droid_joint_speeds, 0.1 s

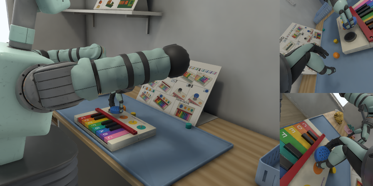R joints 108 45 -95 106 117 -39 -7, 448 38 80, -1 0 -100, -1 100 0, 51, tips 13 7 105, 17 72 105, 3 71 105. L joints 61 68 -38 105 112 -75 5, 540 205 108, 0 0 -100, -50 86 0, 43, tips 13 -11 104, 18 -67 105, 3 -67 105. Torso joints 164. Base. Camera -96 -758 474, 61 72 -32, 77 -64 4

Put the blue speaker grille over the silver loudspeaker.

[-0.03, -0.51, 0.11, -0.58, 0.12, -0.14, -0.03, 0.54, 0.000, 0.000, 0.000, 0.000, 0.000, 0.000, 0.000, 0.000, 0.000, 0.00, 0.00, 0.00, 0.00, 0.00, 0.00, 0.00, 0.46, 0.000, 0.000, 0.000, 0.000, 0.000, 0.000, 0.000, 0.000, 0.000, 0.000, 0.000, 0.000, 0.00]
